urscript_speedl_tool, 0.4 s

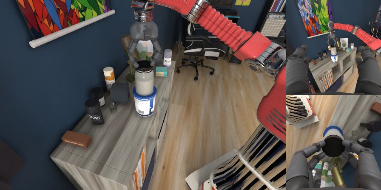R 0 265 530, 0 100 0, -99 0 -14, 43, tips 19 -28 145, 18 31 146, -18 31 146, -18 -31 146. L 262 93 138, -51 7 86, 85 14 50, 126, tips 18 74 147, 18 -74 147, -18 -74 147, -18 74 147. Camera 535, -1 63 77, 100 2 0

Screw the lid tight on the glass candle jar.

speedl(in_tool([-0.002, 0.000, 0.016, -0.01, 0.00, 0.56]), a=5) # right
rq_move(198) # right
set_thumb([0.000, 0.010, -0.002]) # right
set_index([0.000, -0.014, -0.007]) # right
set_middle([0.000, -0.013, -0.006]) # right
set_ring([0.000, 0.013, -0.005]) # right
speedl(in_tool([0.000, 0.000, 0.000, 0.00, 0.00, 0.00]), a=5) # left
rq_move(0) # left
set_thumb([0.000, 0.000, 0.000]) # left
set_index([0.000, 0.000, 0.000]) # left
set_middle([0.000, 0.000, 0.000]) # left
set_ring([0.000, 0.000, 0.000]) # left
